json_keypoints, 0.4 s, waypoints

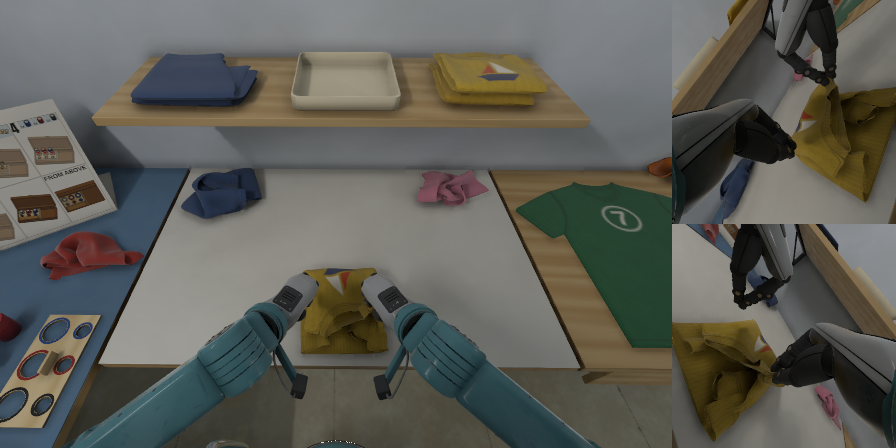R 387 -74 98, 35 0 -94, 83 47 30, 0, tips 12 40 126, 23 49 125, 2 53 127. L 387 60 98, 34 0 -94, -83 47 -30, 0, tips 12 -42 125, 21 -48 125, 4 -51 125. Base. Head 0 50. Camera 119 0 645, 65 0 -76, 0 -100 0
{"right": {"points": [345.3, -73.3, 210.5, 378.5, -78.2, 94.9, 395.1, -68.9, 100.9], "thumb": [12.3, 39.7, 125.6], "index": [22.8, 49.1, 125.2], "middle": [2.4, 53.3, 127.0]}, "left": {"points": [346.5, 59.9, 210.5, 379.1, 65.1, 94.7, 395.7, 55.7, 100.7], "thumb": [12.4, -42.2, 124.6], "index": [21.1, -48.4, 125.0], "middle": [3.6, -50.8, 125.2]}, "base": [0.0, 0.0, 0.000], "head": [-0.001, 0.867]}

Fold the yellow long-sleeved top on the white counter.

{"right": {"points": [345.3, -73.3, 210.6, 378.4, -78.2, 94.9, 395.1, -68.9, 101.0], "thumb": [17.1, 63.5, 116.9], "index": [19.7, 37.9, 120.3], "middle": [4.3, 42.9, 121.5]}, "left": {"points": [348.4, 57.2, 209.0, 369.2, 67.1, 89.6, 402.5, 48.9, 100.4], "thumb": [14.8, -26.0, 124.2], "index": [21.3, -63.2, 124.6], "middle": [4.0, -65.5, 125.4]}, "head": [-0.001, 0.864]}
